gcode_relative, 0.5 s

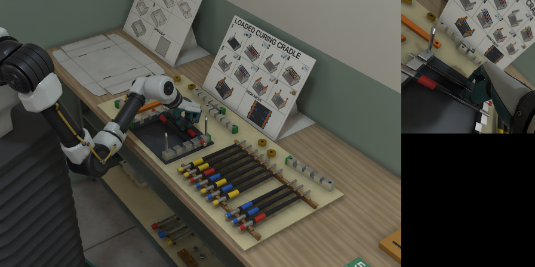R 498 -339 44, 0 0 -100, 91 -42 0, 7, tips 15 31 124, 16 61 125, 7 45 63, -10 43 56, -22 42 51. Base. Camera -809 -1145 1138, 70 40 -59, 50 -87 0

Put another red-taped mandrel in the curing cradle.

G91 G1 X-1.1 Y-30.1 Z80.1 A-0.2 B0.0 C-10.8 S7.2
M100 (index) 0.0 0.9 0.1
M100 (middle) -0.9 -1.0 7.8
M100 (ring) 0.5 -1.7 8.1
M100 (little) 0.0 -1.7 5.8
